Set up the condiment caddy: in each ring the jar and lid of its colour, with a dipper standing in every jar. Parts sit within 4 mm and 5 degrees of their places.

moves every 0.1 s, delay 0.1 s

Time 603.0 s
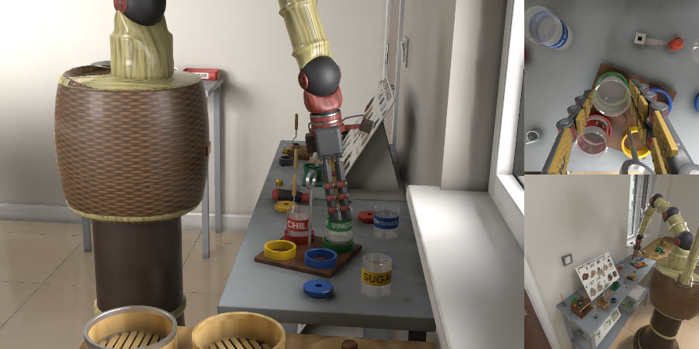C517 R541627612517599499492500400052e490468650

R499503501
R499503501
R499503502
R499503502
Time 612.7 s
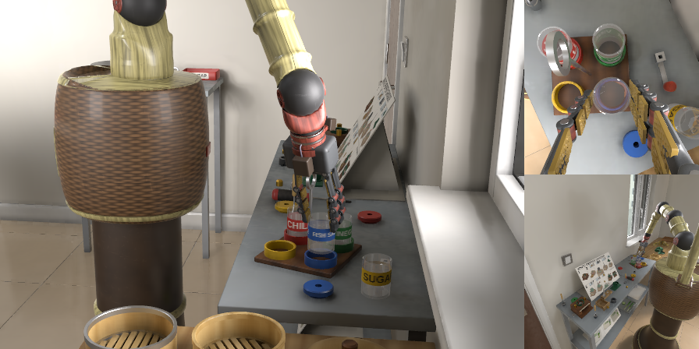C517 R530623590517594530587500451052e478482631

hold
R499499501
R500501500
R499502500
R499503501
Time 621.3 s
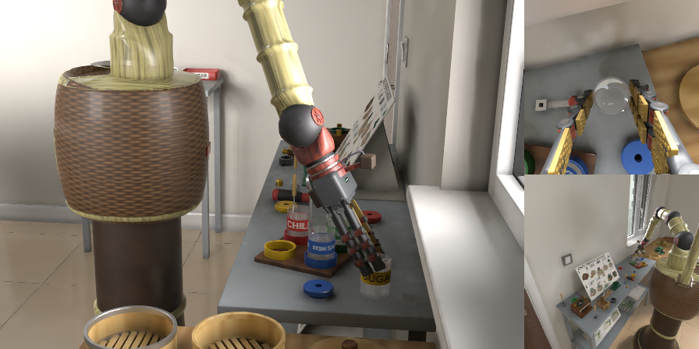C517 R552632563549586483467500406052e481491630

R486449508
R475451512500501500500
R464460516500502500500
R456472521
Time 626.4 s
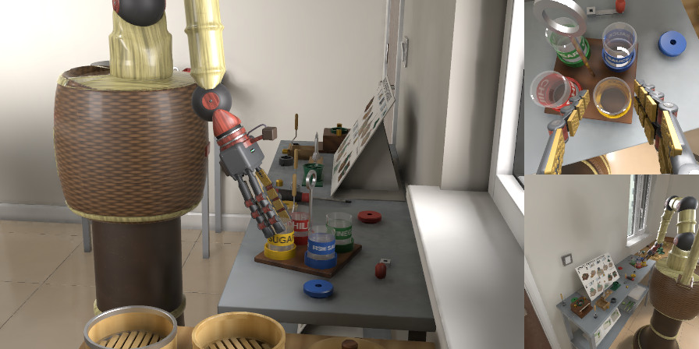C517 R509630603549585483467500406066e459472646

R501473506
R506463518499497499500
R510462533500494500500
R514469544500492500500
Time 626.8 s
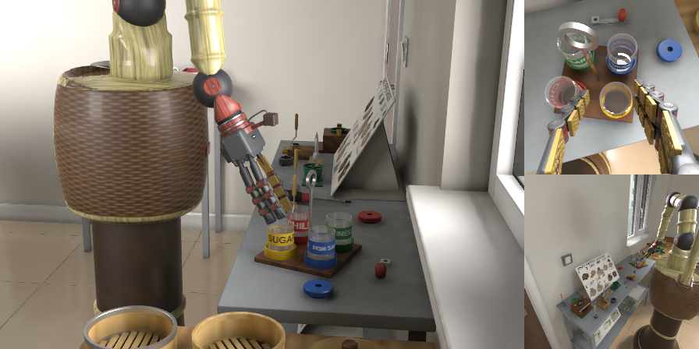C517 R510621606550585483468500405066e458464651

R518478550500491500500
R519485553501490500500
R519487553501489499500
R518488553501489499500
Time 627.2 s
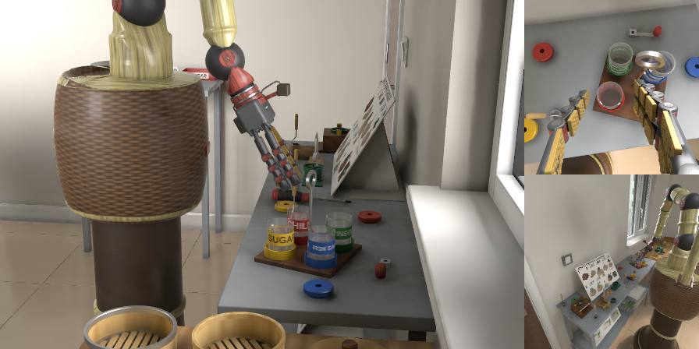C517 R519610628551585490482499402066e461453667

R518487554501489499500
R518487555501488499500
R518487555501487499500
R519487555501487500500
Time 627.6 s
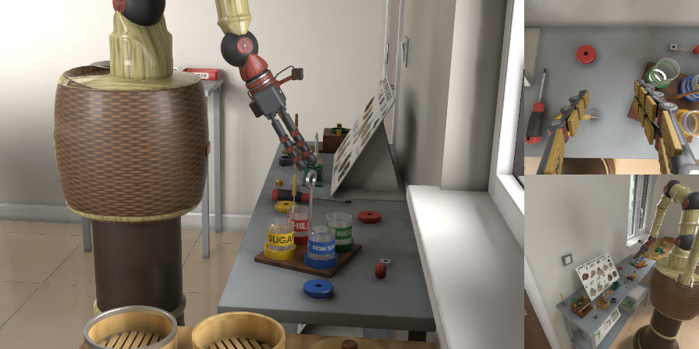C517 R526606648553585497496499400066e463449676

R519487554500488500500
R519487554501488499500
R518487554501487499500
R518487554501487499500
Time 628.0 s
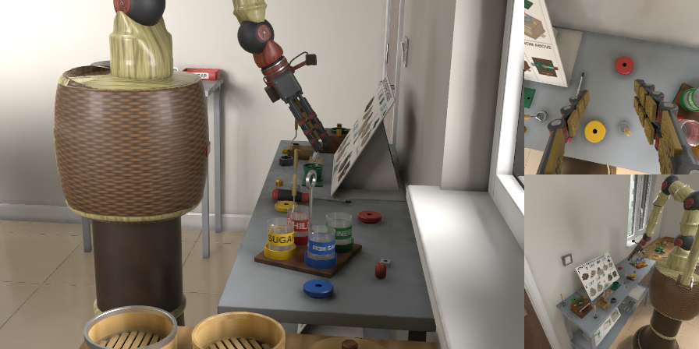C517 R534601670552585506513499401066e465445688

R518487554501487499500
R518487554501488500500
R518487554501488500500
R519487554501488499500
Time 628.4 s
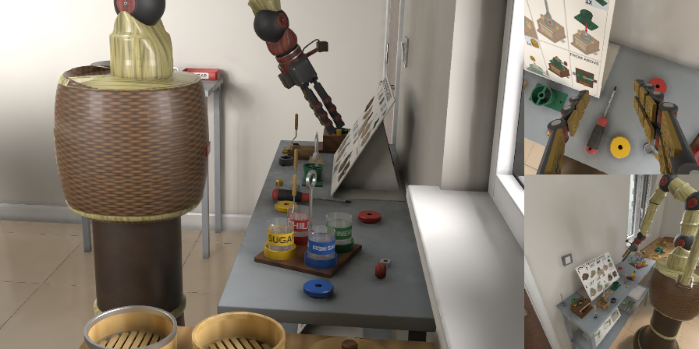C517 R542596692550585515530499405066e468441698

R518487554501488499500
R518487553502489499500
R518486553502489499500
R518486553501489499500
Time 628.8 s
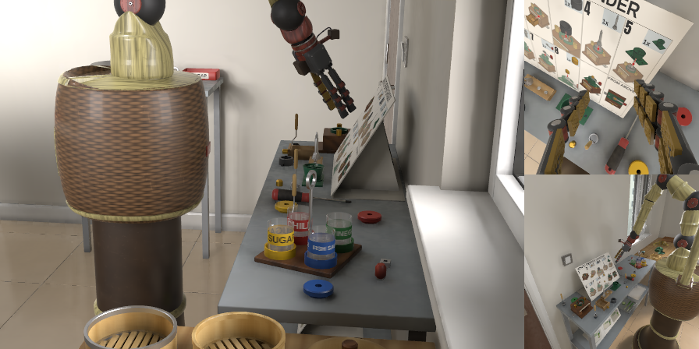C517 R550591715548585523545499411066e471439707

R518487553501490500500
R518487553501490500500
R518487552501491499500
R518486552501491499500
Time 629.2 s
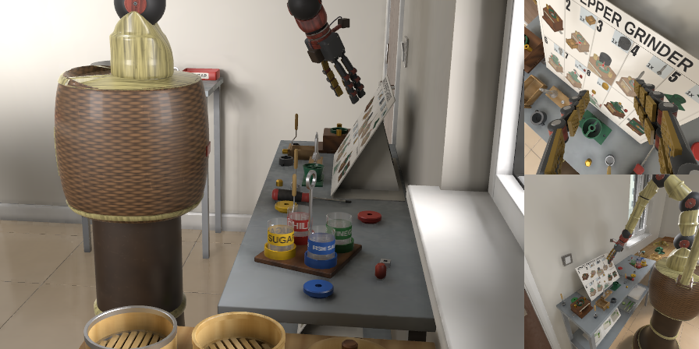C517 R558586737544585530557499418066e475437716

R518486552502492499500
R518486551502492500500
R518486551501493500500
R518486551501493499500
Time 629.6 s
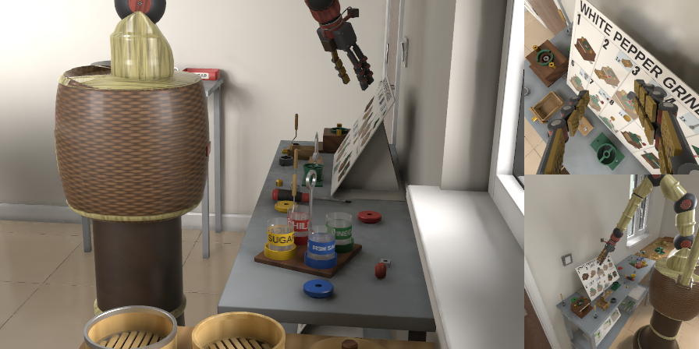C517 R567581760540584535567500425066e480436725

R517486552501493499500
R517485552501494499500
R517486551501494500500
R518486551501495500500
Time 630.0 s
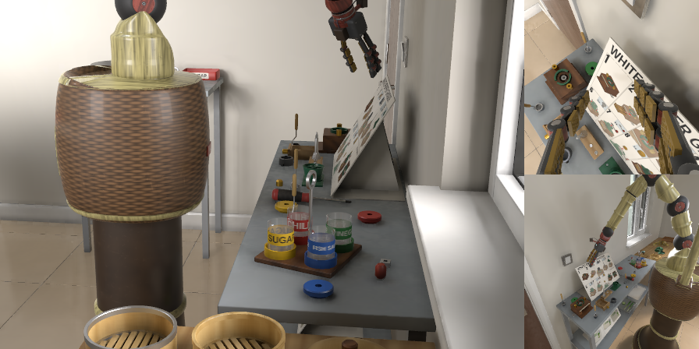C517 R575576782537584539573499432066e484437735

R518486550501495499500
R518485551501495499500
R517485551502495499500
R517489551502496499500
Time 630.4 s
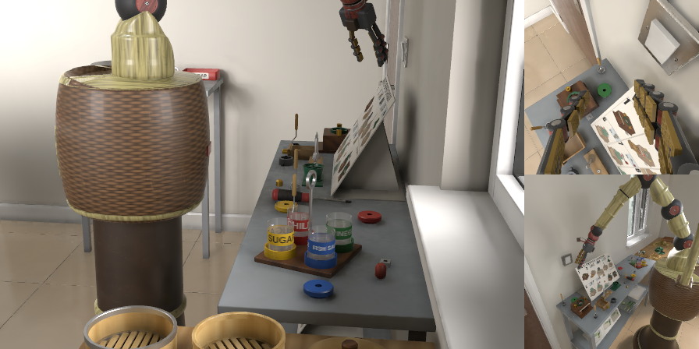C517 R584571807533584542579499439066e489442747

R517497549501496499500
R516513543501497499500
R513531535501498500500
R509545522
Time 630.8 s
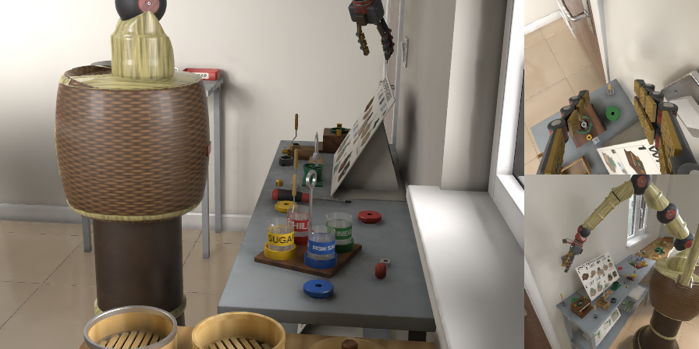C517 R592573827531584544582500443066e497453757

R506550512
R503553505
R502553503501500499500
R502548503
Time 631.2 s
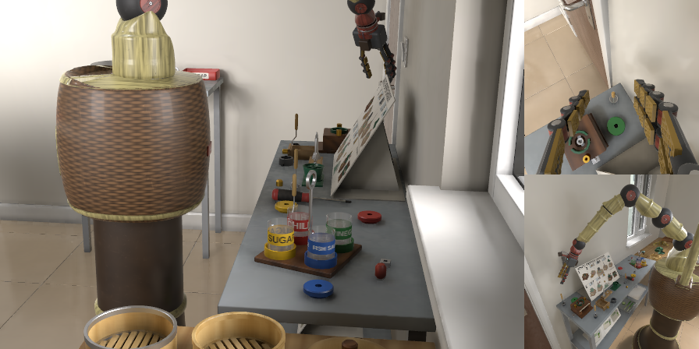C517 R595593833530584544582500443066e504464762

R501541503
R501529501501500499500
R500519499
R499508498
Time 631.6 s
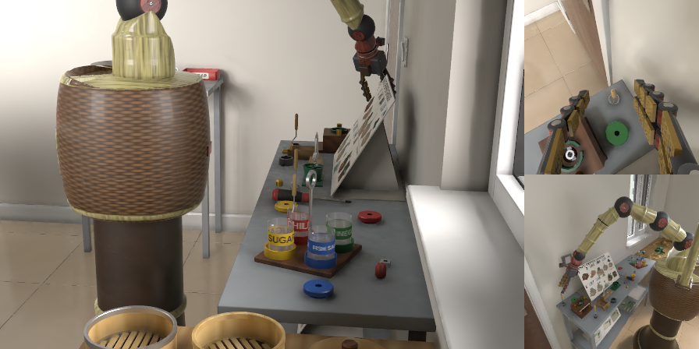C517 R596611835530584545583500444066e510477766

R498501498
hold
hold
hold
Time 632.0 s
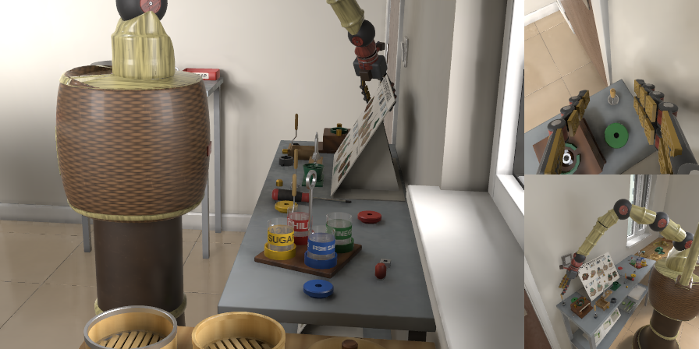C517 R596613835531584545583500444066e510479766

hold
R498499497
R497499496
R497498496
hold
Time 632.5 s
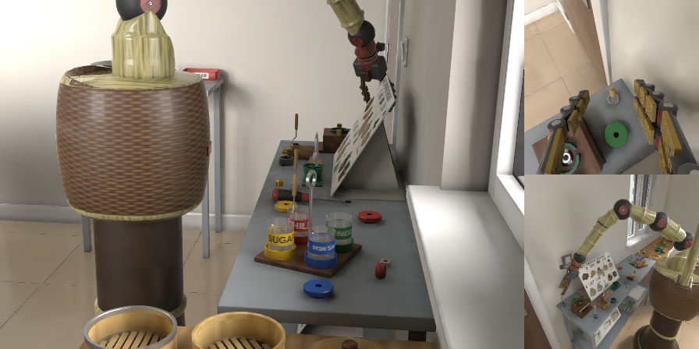C517 R596613835531584545583500444066e510479766

R498498498
hold
R498500499500500500464
R500507500
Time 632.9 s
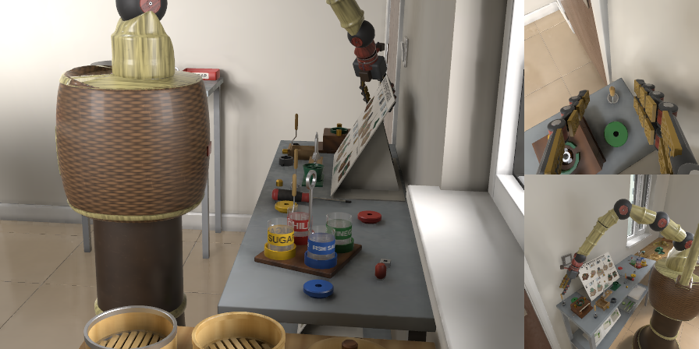C517 R596613834531584545583500444066e510479766

R502516503
R503522506
R504521508
R503515506
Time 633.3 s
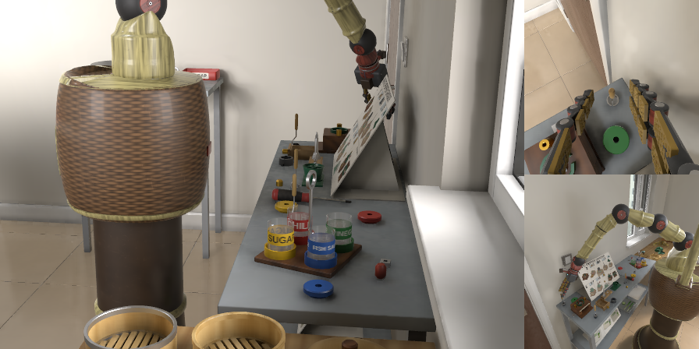C517 R598621837530584545583500444049e513485768

R501508503
R500501501
hold
hold
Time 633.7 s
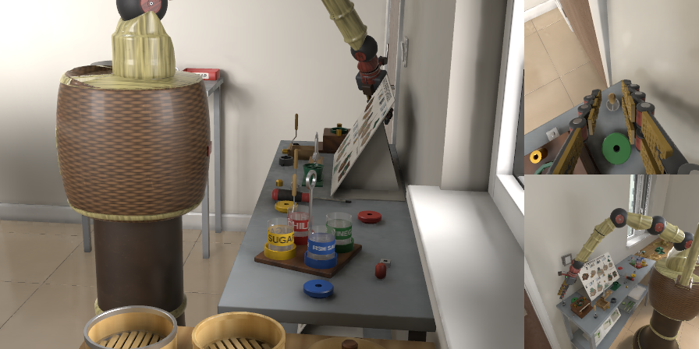C517 R599625839531584545583500444030e514490770

R498498498500500499470
hold
hold
hold
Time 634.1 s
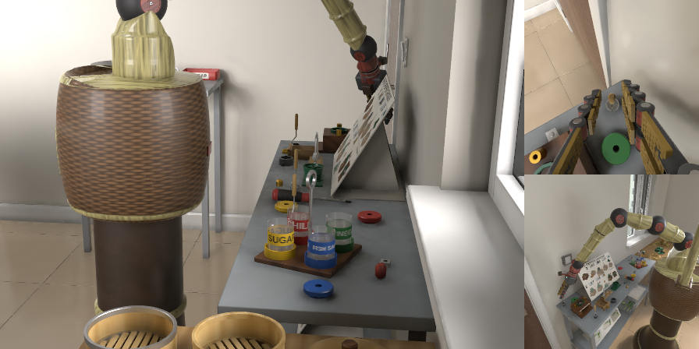C517 R599625839531584545583499444030e514490770

hold
hold
hold
hold
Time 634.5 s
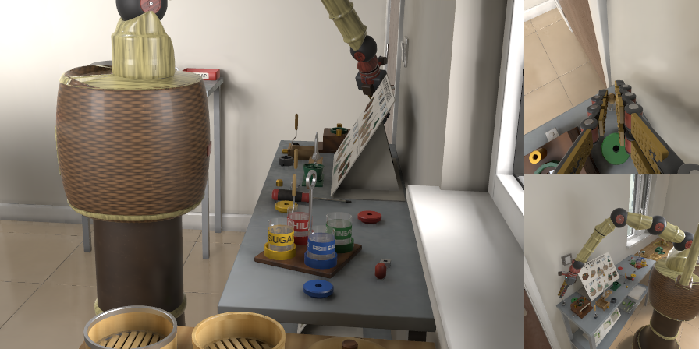C517 R599625838531584545583499444009e514490770

hold
hold
hold
hold
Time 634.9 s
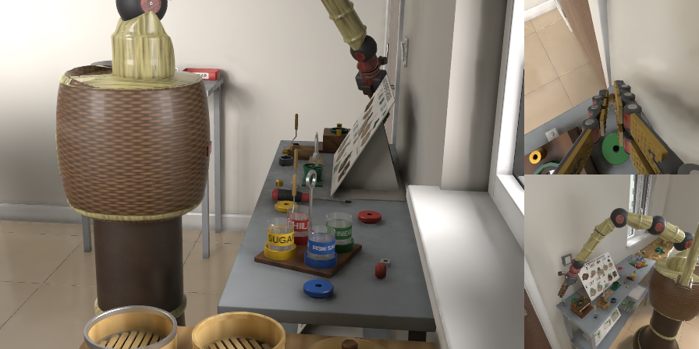C517 R599625838531584545583499444008e514490770

R498486498
R498471498
R498454498
R497446498
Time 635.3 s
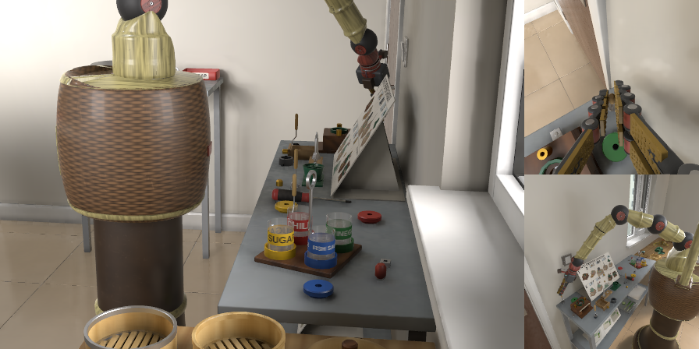C517 R600617838532584545582499443008e513486769

R497441499
R497442499500499501500
R498442499
R499442498
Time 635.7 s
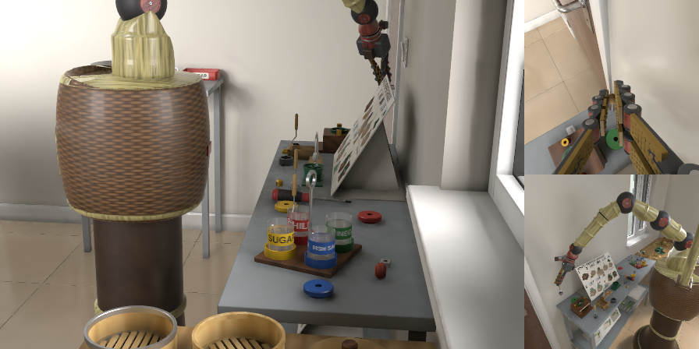C517 R599594838531583545583500444008e507471766

R499442498
R499441499
R498440498500499500500
R496442494
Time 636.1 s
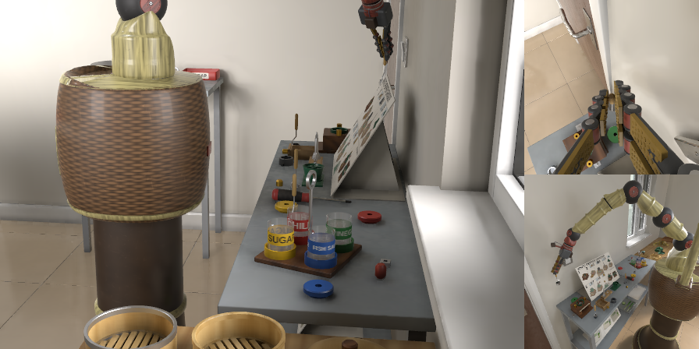C517 R599567838531584545583500444008e498455760

R492450482
R488459469
R484478456500501500500
R482495449500503501500
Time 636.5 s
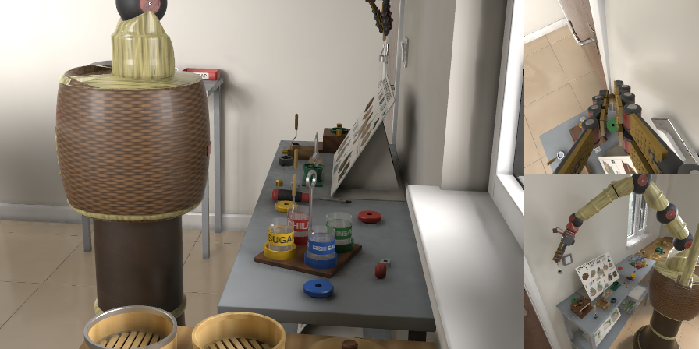C517 R596551829531583546583499444008e492446754

R481507447500503501500
R481510447499503501500
R480512447499504500500
R480512447499504500500
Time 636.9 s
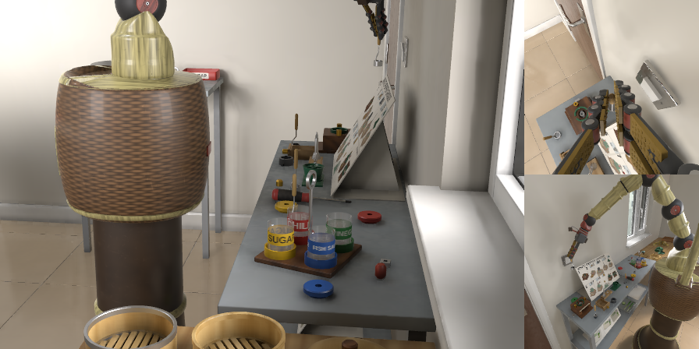C517 R588554807533583544580500440008e485438744

R479511447499504501500
R480510447499504501500
R480511447499504500500
R481512447500505500500
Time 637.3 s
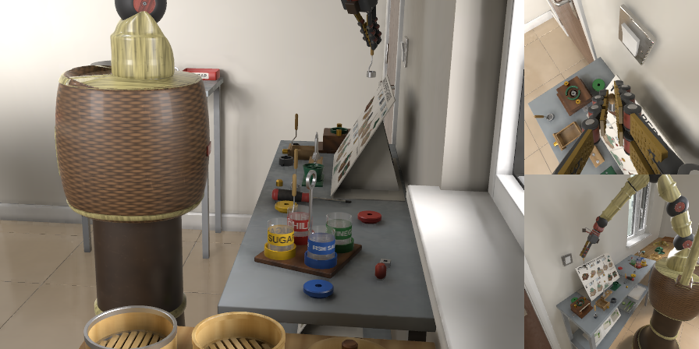C517 R579560783536583542576500435008e478432732

R481512447500505501500
R480512447499505501500
R480512447499506500500
R480511447499506500500
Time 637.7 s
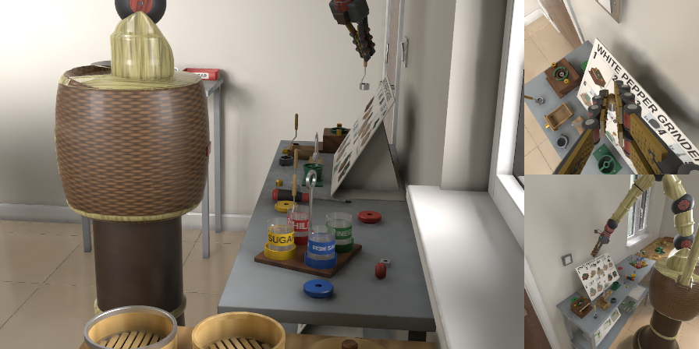C517 R572565764539583540572500430008e475430726

R480511447499506501500
R480511447499507501500
R481512447499508500500
R480512447499508500500
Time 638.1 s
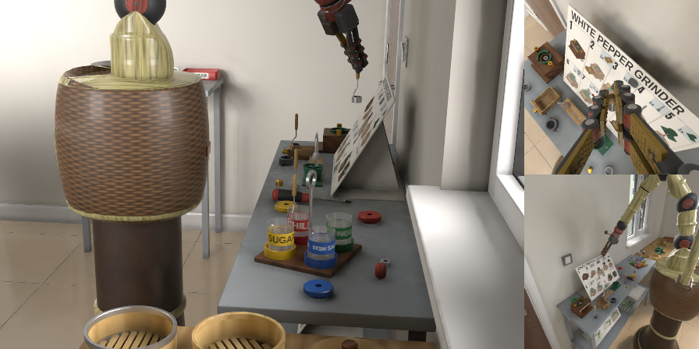C517 R564570741542584535564500423008e470429718

R480512447500508500500
R480511447500509500500
R481511447499509501500
R481511448499509501500
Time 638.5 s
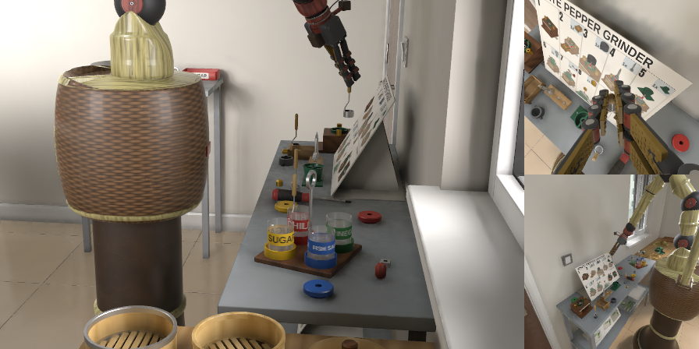C517 R556575719547583531555500416008e466430710

R481512448499510501500
R481511447499510500500
R480511447499510500500
R480511447499511500500
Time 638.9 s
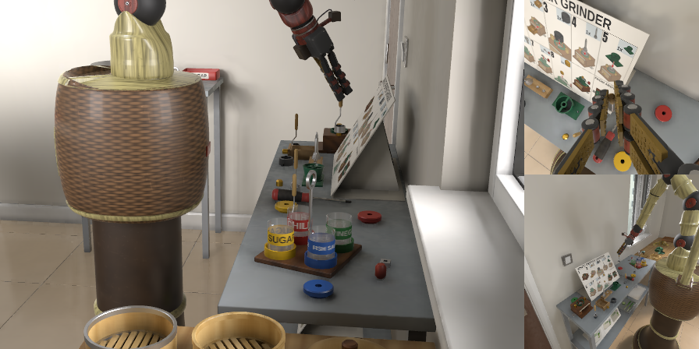C517 R548580697550583524543500410008e463432702

R481511448499511501500
R482511448499511501500
R482511448499511501500
R481510447499512500500
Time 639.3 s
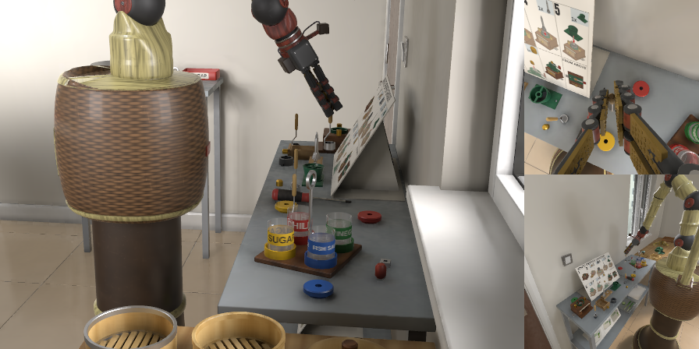C517 R539586672553584515526501404008e461436690

R480511447499512500500
R481511448499511500500
R481511448499511501500
R482510448499511501500
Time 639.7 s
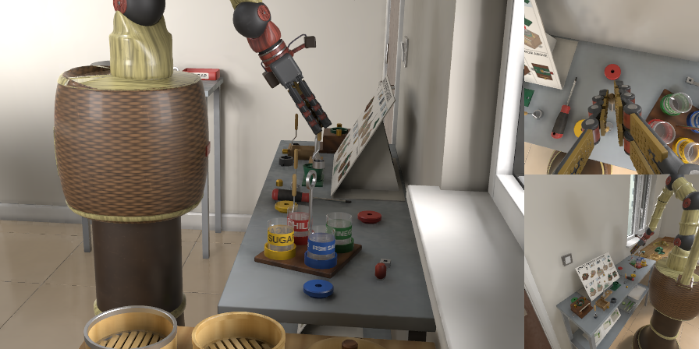C517 R532591653555583508513501401008e460439682

R481511448499511500500
R481511449499511500500
R483511455499509500500
R487511464499507501500
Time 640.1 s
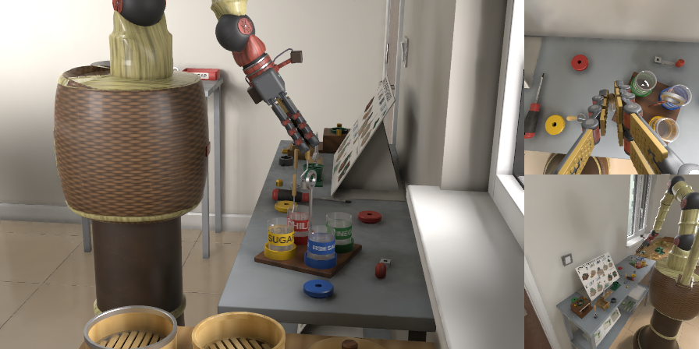C517 R524596631555583499497501400008e458444671

R491512477499505501500
R495511488499503500500
R498506496499502500500
hold
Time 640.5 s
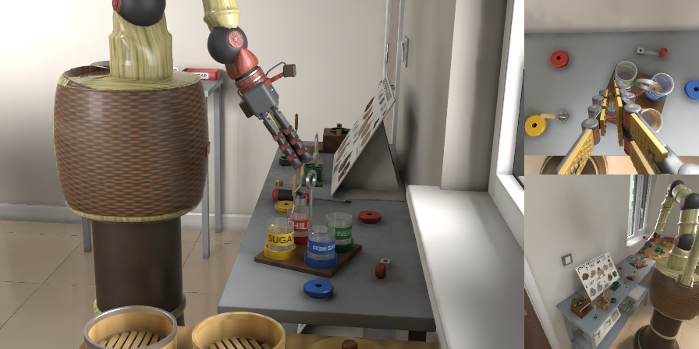C517 R521602622555584496492500400008e457449664

hold
hold
hold
R500498502
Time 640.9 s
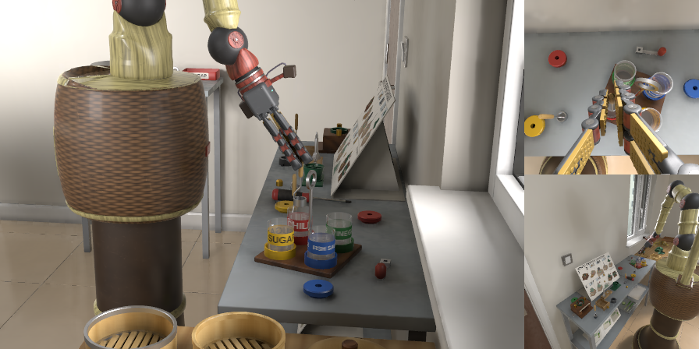C517 R521602622554584495491500400008e457450664

R500498503
R500498503
hold
hold
